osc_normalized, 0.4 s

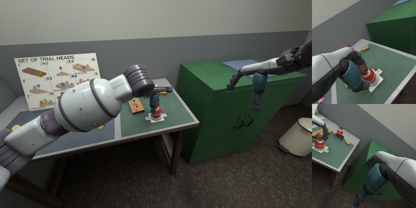R 593 -441 199, 0 0 -100, 100 0 0, 119, tips 21 -14 152, 30 130 154, 6 130 155. L 735 -103 81, 5 -10 -99, -97 25 -7, 51, tips 21 -24 153, 34 -95 154, 9 -94 154. Base. Camera 260 -17 473, 78 -15 -61, -19 -98 0

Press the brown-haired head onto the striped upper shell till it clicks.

[0.000, 0.000, 0.000, 0.000, 0.000, 0.000, -1.00, 0.000, 0.000, 0.000, 0.000, 0.000, 0.000, 0.000, 0.000, 0.000, -0.005, -0.022, 0.100, 0.030, 0.008, 0.000, 0.15, 0.000, 0.000, 0.000, 0.000, 0.000, 0.000, 0.000, 0.000, 0.000, 0.000, 0.000, 0.000]
